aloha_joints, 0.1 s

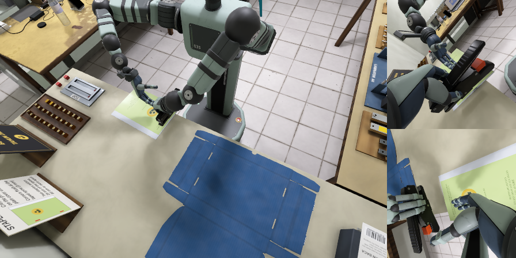R joints 110 68 69 125 42 -21 43, 402 -115 927, -18 96 -23, 39 -14 -91, 81, tips 13 -11 103, 18 89 104, 3 89 105, -10 90 102. L joints 135 0 20 97 -30 -34 -61, 441 -23 924, -10 -1 -99, 8 100 -2, 19, tips 12 -23 104, 17 -55 105, 3 -54 105, -11 -53 102. Torso joints 661. Base. Camera 773 344 1606, -39 -28 -87, -49 87 -6
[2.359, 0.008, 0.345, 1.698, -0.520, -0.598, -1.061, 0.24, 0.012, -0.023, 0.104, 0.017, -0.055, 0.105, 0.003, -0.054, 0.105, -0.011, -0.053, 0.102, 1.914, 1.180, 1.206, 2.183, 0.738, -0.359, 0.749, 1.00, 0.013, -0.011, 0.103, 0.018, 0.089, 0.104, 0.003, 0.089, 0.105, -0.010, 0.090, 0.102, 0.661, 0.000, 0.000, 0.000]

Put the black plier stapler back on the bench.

[2.360, 0.009, 0.346, 1.697, -0.520, -0.601, -1.058, 0.05, 0.013, -0.052, 0.092, 0.017, -0.038, 0.099, 0.004, -0.046, 0.102, -0.010, -0.049, 0.101, 1.880, 1.174, 1.209, 2.169, 0.694, -0.403, 0.894, 1.00, 0.014, -0.011, 0.103, 0.018, 0.089, 0.104, 0.003, 0.090, 0.106, -0.010, 0.090, 0.102, 0.661, 0.000, 0.000, 0.000]
